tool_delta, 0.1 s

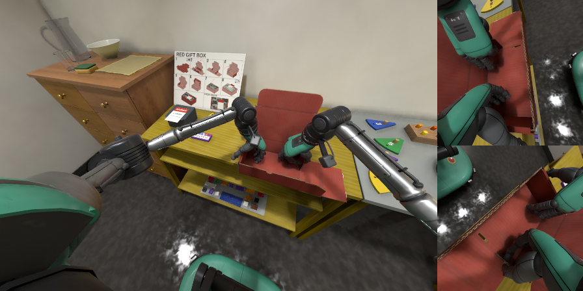R 270 461 319, 52 85 6, -82 48 32, 27, tips 15 34 125, 21 51 122, 6 102 125, -12 107 122, -28 104 102. L 72 462 343, -40 92 -5, -91 -40 -12, 89, tips 15 5 124, 21 -98 126, 4 -99 125, -13 -99 121, -28 -98 105. Base. Camera 1222, -6 74 67, 100 8 0

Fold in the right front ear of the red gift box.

R502503511503502498485t497509498i500496499m504512498r500500500l500499500 L500494512500500500499t500499500i500500500m500500500r500501500 B500500500
